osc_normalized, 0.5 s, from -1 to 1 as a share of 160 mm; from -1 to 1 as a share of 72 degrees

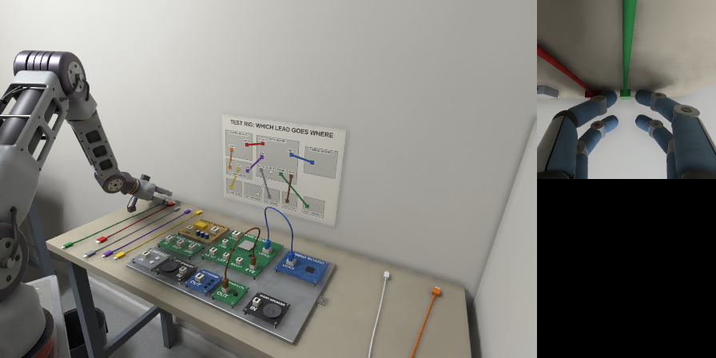R 777 541 27, 75 33 -57, -41 91 0, 22, tips 18 -19 146, 18 19 146, -18 19 146, -18 -19 146. Base. Camera 435 -581 531, 57 74 -35, 80 -60 3

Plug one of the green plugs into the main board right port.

[0.006, -0.002, -0.004, 0.015, 0.009, 0.000, 0.84, 0.004, 0.048, 0.000, 0.000, -0.034, 0.000, 0.000, -0.033, 0.000, 0.000, 0.038, 0.000, 0.000, 0.000, 0.000]
